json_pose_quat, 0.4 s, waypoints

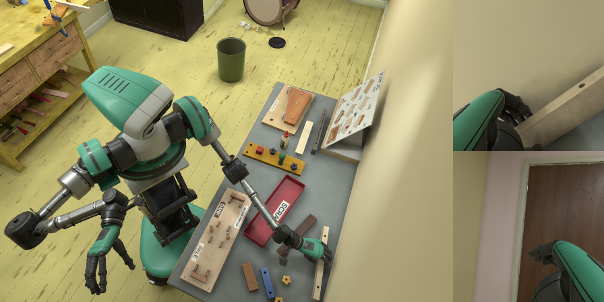R 479 -297 481, 81 -14 -57, 32 -71 63, 96, tips 15 -12 123, 21 106 124, 4 106 125, -13 107 122, -28 104 102. L 725 369 33, 37 28 -89, -70 -54 -46, 36, tips 15 -21 124, 21 -72 125, 4 -72 125, -12 -73 122, -27 -75 110. Base. Camera 839 -190 1375, -48 34 -81, 57 82 0
{"right": {"position": [0.479, -0.297, 0.481], "rotation": [0.231, 0.833, 0.302, 0.402], "gripper": 0.096, "thumb": [0.015, -0.012, 0.123], "index": [0.021, 0.106, 0.124], "middle": [0.004, 0.106, 0.125], "ring": [-0.013, 0.107, 0.122], "little": [-0.028, 0.104, 0.102]}, "left": {"position": [0.725, 0.369, 0.033], "rotation": [0.212, -0.872, 0.429, -0.105], "gripper": 0.036, "thumb": [0.015, -0.021, 0.124], "index": [0.021, -0.072, 0.125], "middle": [0.004, -0.072, 0.125], "ring": [-0.012, -0.073, 0.122], "little": [-0.027, -0.075, 0.110]}, "base": [0.000, 0.000, 0.000]}

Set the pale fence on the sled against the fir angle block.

{"left": {"position": [0.725, 0.369, 0.034], "gripper": 0.014, "thumb": [0.015, -0.033, 0.124], "index": [0.021, -0.059, 0.125], "middle": [0.004, -0.060, 0.125], "ring": [-0.012, -0.060, 0.122], "little": [-0.027, -0.064, 0.110]}}
